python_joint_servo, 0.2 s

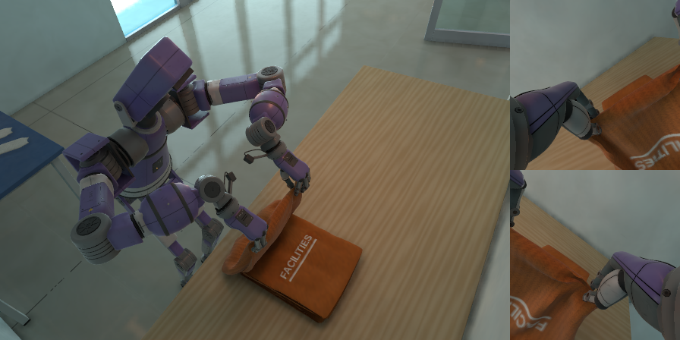R joints 131 39 -96 107 -118 73 -110, 577 -89 254, 8 0 -100, 100 6 8, 1, tips 23 32 125, 21 51 126, 3 46 125, -12 47 121. L joints 124 43 -87 110 58 -82 71, 572 121 255, 8 1 -100, -100 -5 -8, 3, tips 11 -33 125, 21 -50 126, 5 -51 127, -13 -49 123. Torso joints 414. Base. Camera 948 -466 1134, -45 50 -74, 81 58 -10
right.servo_j([2.290, 0.680, -1.671, 1.871, -2.053, 1.277, -1.914])
right.gripper.move(0.001)
right.move_thumb(0.023, 0.032, 0.125)
right.move_index(0.021, 0.051, 0.126)
right.move_middle(0.003, 0.046, 0.125)
right.move_ring(-0.012, 0.047, 0.121)
left.servo_j([2.172, 0.743, -1.515, 1.912, 1.020, -1.428, 1.240])
left.gripper.move(0.003)
left.move_thumb(0.011, -0.033, 0.125)
left.move_index(0.021, -0.050, 0.126)
left.move_middle(0.005, -0.051, 0.127)
left.move_ring(-0.013, -0.049, 0.123)
torso.move(0.414)
base.move(0.000, 0.000, 0.000)

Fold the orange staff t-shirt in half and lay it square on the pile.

right.servo_j([2.247, 0.663, -1.685, 1.814, -2.104, 1.222, -1.924])
right.gripper.move(0.000)
right.move_thumb(0.021, 0.074, 0.103)
right.move_index(0.017, 0.024, 0.111)
right.move_middle(0.006, 0.034, 0.118)
right.move_ring(-0.012, 0.047, 0.122)
left.servo_j([2.131, 0.722, -1.530, 1.855, 0.960, -1.379, 1.236])
left.gripper.move(0.000)
left.move_thumb(0.020, -0.077, 0.102)
left.move_index(0.018, -0.027, 0.113)
left.move_middle(0.005, -0.036, 0.118)
left.move_ring(-0.013, -0.047, 0.122)
